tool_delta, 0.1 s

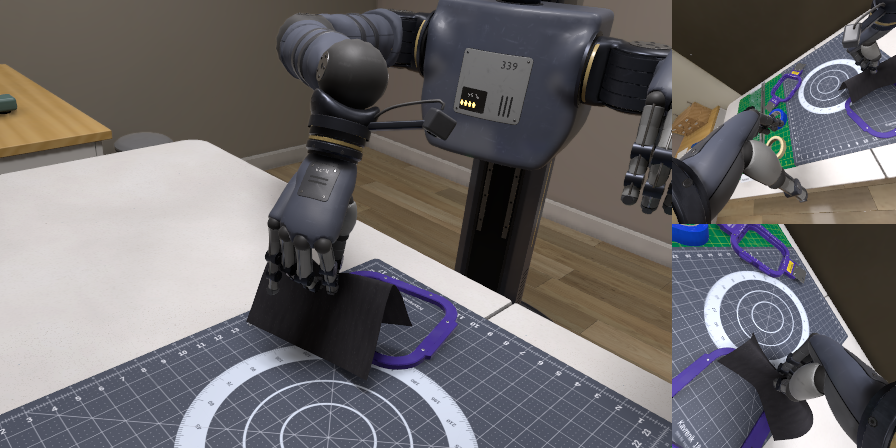R 11 343 552, 7 98 19, -40 20 -89, 0, tips 15 36 125, 21 48 125, 4 47 126, -12 47 121, -28 90 109. L 314 192 529, 0 100 0, 56 0 83, 96, tips 15 12 123, 21 -106 124, 4 -106 125, -13 -107 122, -28 -104 102. Camera 1103, 3 44 90, 100 -6 0

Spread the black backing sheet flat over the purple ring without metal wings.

R533458513510498488500t502515495i499493497m500496498r500500500l500500500 L500500500
